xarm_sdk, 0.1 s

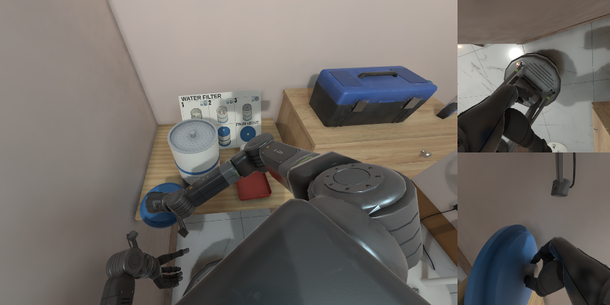R 467 -30 57, 59 -26 -76, 40 92 0, 12, tips 15 27 124, 16 63 126, 6 45 62, -10 43 56, -22 41 51. L 241 19 -19, -26 -83 -50, 12 -54 83, 96, tips 15 12 123, 21 -106 124, 4 -106 125, -13 -107 122, -28 -104 102. Base. Head -39 50. Camera 51 -49 734, 50 -41 -76, -63 -77 0
right.set_servo_cartesian([466.8, -29.8, 56.8, -179.8, 40.5, 156.5])
right.set_gripper_position(105)
right.move_thumb(15.5, 27.0, 124.4)
right.move_index(15.5, 63.1, 125.5)
right.move_middle(6.4, 44.8, 62.3)
right.move_ring(-10.0, 43.2, 55.9)
right.move_little(-21.6, 41.3, 51.0)
left.set_servo_cartesian([240.9, 19.4, -18.6, 120.9, 14.0, -9.3])
left.set_gripper_position(850)
left.move_thumb(15.1, 12.0, 123.1)
left.move_index(21.1, -105.7, 124.2)
left.move_middle(4.0, -106.2, 125.3)
left.move_ring(-12.5, -106.9, 121.6)
left.move_little(-28.1, -104.4, 102.2)
base.move(0.0, 0.0, 0.0)
head.move(-39.4, 49.7)

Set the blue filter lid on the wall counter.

right.set_servo_cartesian([467.2, -29.9, 48.1, -179.9, 40.6, 156.4])
right.set_gripper_position(0)
right.move_thumb(17.5, 52.1, 116.0)
right.move_index(19.4, 38.8, 115.7)
right.move_middle(6.4, 44.8, 62.2)
right.move_ring(-10.3, 42.6, 56.1)
right.move_little(-21.1, 41.0, 51.7)
left.set_servo_cartesian([240.9, 19.0, -18.6, 121.0, 14.0, -9.3])
